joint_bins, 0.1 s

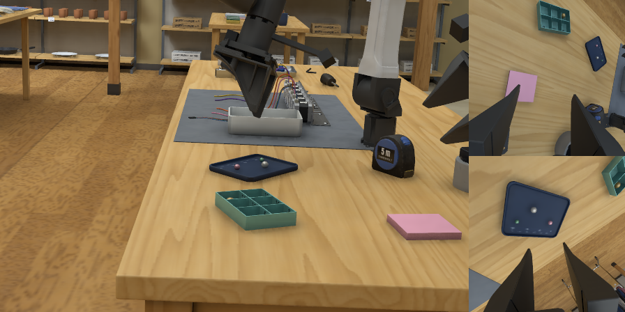R joints 18 -4 115 44 84 45, 353 -150 103, 36 24 -90, 36 86 37, 46. L joints 68 -65 141 69 107 -116, 196 193 158, 47 -40 -79, -8 -91 42, 75. Camera 669 1071 341, -22 -94 -25, -98 21 5

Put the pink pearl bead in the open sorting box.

131 131 127 124 130 117 136 128 128 128 128 128 128 255
